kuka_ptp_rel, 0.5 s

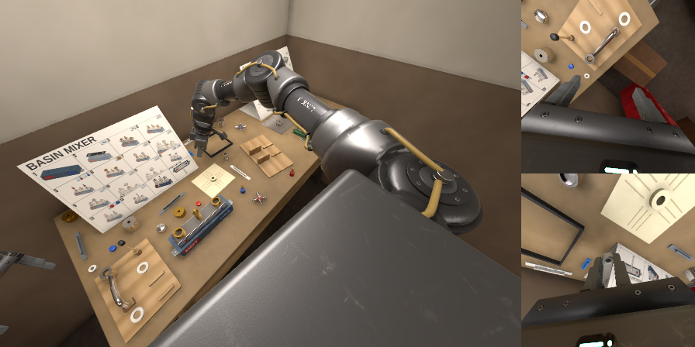R joints 92 19 -122 59 -43 21 84, 705 -198 81, 19 28 -94, -83 55 -1, 20. L joints 124 42 -127 127 -66 13 -148, 429 300 218, 0 0 -100, -68 74 0, 94. Torso joints 751. Base. Camera 106 -48 639, 47 -40 -79, -65 -76 0

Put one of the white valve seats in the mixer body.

R: PTP_REL {A1 6.06, A2 9.07, A3 3.08, A4 30.38, A5 -2.80, A6 -8.41, A7 -3.76}
R: GRIP(10.0)
L: PTP_REL {A1 -14.82, A2 -4.88, A3 1.90, A4 -20.21, A5 1.65, A6 -4.12, A7 6.00}
L: GRIP(35.0)
SET_torso({t1 4.4})
